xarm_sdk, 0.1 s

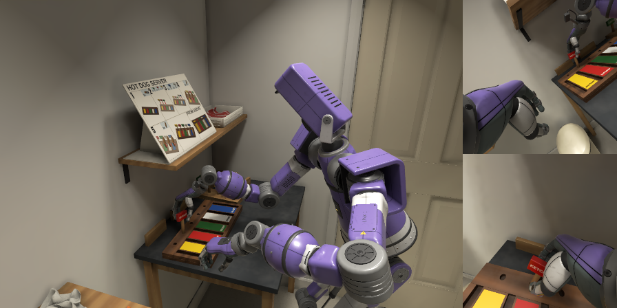R 630 -217 100, 14 35 -93, 86 -50 -6, 41, tips 15 18 124, 21 75 125, 4 75 126, -12 75 122. L 505 147 142, 22 -13 -97, -84 48 -26, 25, tips 15 -27 124, 21 -67 125, 4 -67 126, -13 -67 122. Base. Camera 523 907 792, -9 -94 -34, -99 11 -2
right.set_servo_cartesian([630.3, -216.6, 100.2, -176.2, -21.7, 58.3])
right.set_gripper_position(367)
right.move_thumb(15.0, 18.3, 124.5)
right.move_index(20.8, 74.5, 125.4)
right.move_middle(4.0, 75.0, 125.6)
right.move_ring(-12.4, 75.1, 121.8)
left.set_servo_cartesian([504.6, 146.9, 142.5, -165.0, -0.3, -120.1])
left.set_gripper_position(220)
left.move_thumb(14.9, -26.8, 124.3)
left.move_index(21.2, -66.7, 125.3)
left.move_middle(3.6, -66.5, 125.6)
left.move_ring(-12.7, -67.0, 121.7)
base.move(0.0, 0.0, 0.0)

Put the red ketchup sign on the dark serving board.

right.set_servo_cartesian([630.6, -219.8, 106.2, -174.4, -22.4, 55.3])
right.set_gripper_position(365)
right.move_thumb(15.1, 18.0, 124.5)
right.move_index(20.8, 74.7, 125.4)
right.move_middle(4.0, 74.9, 125.7)
right.move_ring(-12.7, 74.7, 122.0)
left.set_gripper_position(223)
left.move_thumb(14.9, -26.6, 124.3)
left.move_index(21.2, -66.2, 125.1)
left.move_middle(3.7, -66.4, 125.5)
base.move(0.0, -0.1, 0.0)
